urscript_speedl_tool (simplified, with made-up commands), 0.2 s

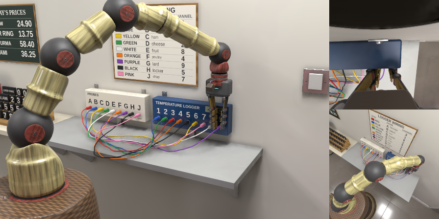R 199 451 1340, 0 100 2, 87 1 -49, 22. Base. Camera 549, -1 28 96, 100 3 0

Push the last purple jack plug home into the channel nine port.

speedl(in_tool([-0.014, 0.001, -0.046, 0.00, 0.00, 0.00]), a=5)
rq_move(213)
set_base([0.000, 0.000, 0.00])
